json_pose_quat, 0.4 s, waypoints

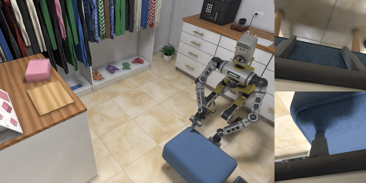R 597 10 373, 42 0 -91, 0 100 0, 0. L 513 202 195, 43 1 -90, 0 100 1, 110. Base. Camera 1710 511 1676, -51 -59 -63, -77 63 4
{"right": {"position": [0.597, 0.010, 0.373], "rotation": [0.216, -0.001, 0.977, 0.000], "gripper": 0.000}, "left": {"position": [0.513, 0.202, 0.195], "rotation": [0.219, 0.000, 0.976, 0.003], "gripper": 0.110}, "base": [0.000, 0.000, 0.000]}

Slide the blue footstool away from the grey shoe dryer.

{"right": {"position": [0.597, 0.010, 0.374]}, "left": {"position": [0.524, 0.203, 0.201], "rotation": [0.234, 0.001, 0.972, 0.002]}, "base": [0.011, 0.000, 0.000]}
